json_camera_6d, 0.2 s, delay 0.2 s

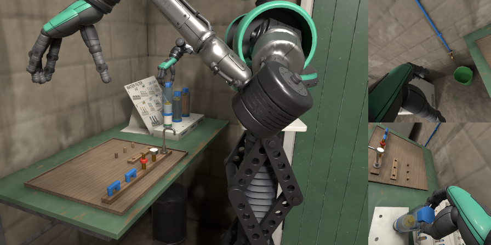R -92 -210 1518, -1 95 30, -81 17 -56, 32, tips 15 21 124, 24 68 125, 7 68 125, -10 42 56, -22 42 51. L -205 -87 534, -1 95 30, 100 3 -7, 96, tips 15 12 123, 21 -106 124, 4 -106 125, -13 -107 122, -28 -104 102. Base. Camera 542, 1 -95 -30
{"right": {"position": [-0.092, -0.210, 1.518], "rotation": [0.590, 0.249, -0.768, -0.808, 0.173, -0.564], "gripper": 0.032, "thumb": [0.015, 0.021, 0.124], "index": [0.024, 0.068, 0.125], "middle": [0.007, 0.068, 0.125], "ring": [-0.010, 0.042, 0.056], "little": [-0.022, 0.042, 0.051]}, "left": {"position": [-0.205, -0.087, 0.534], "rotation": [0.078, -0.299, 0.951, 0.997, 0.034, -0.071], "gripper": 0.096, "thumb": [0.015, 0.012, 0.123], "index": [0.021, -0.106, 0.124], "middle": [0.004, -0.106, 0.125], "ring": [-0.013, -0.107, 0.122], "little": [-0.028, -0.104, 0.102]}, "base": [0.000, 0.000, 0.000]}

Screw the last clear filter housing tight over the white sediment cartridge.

{"right": {"position": [-0.092, -0.157, 1.534], "rotation": [0.589, 0.251, -0.768, -0.808, 0.174, -0.563], "gripper": 0.017, "thumb": [0.017, 0.043, 0.118], "index": [0.023, 0.058, 0.122], "middle": [0.006, 0.056, 0.121], "ring": [-0.011, 0.041, 0.057], "little": [-0.022, 0.042, 0.051]}, "left": {"position": [-0.205, -0.087, 0.534], "rotation": [0.078, -0.299, 0.951, 0.997, 0.034, -0.071], "gripper": 0.096, "thumb": [0.015, 0.012, 0.123], "index": [0.021, -0.106, 0.124], "middle": [0.004, -0.106, 0.125], "ring": [-0.013, -0.107, 0.122], "little": [-0.028, -0.104, 0.102]}, "base": [0.000, 0.000, 0.000]}
